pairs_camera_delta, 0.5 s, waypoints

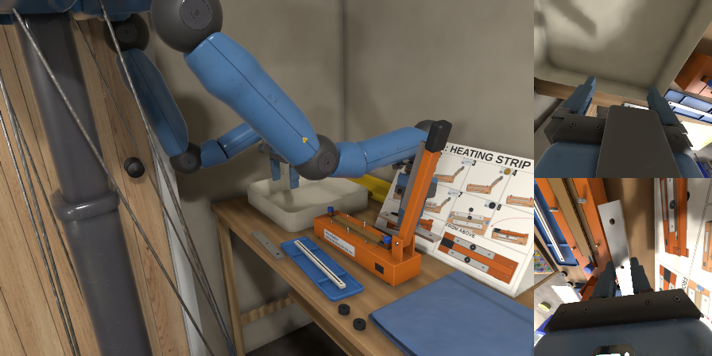R 362 112 965, -12 97 23, 87 -1 49, 29. L 60 8 1247, 8 94 34, 53 25 -81, 94. Base. Camera 1347, -8 -94 -34

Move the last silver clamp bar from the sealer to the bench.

R: position x=+13 y=+71 z=+20 rotation rx=+0.5 ry=+0.1 rz=-0.4 grip=-6 | L: position x=+0 y=+0 z=+0 | base forward=+0 left=+0 turn_left=+0.0
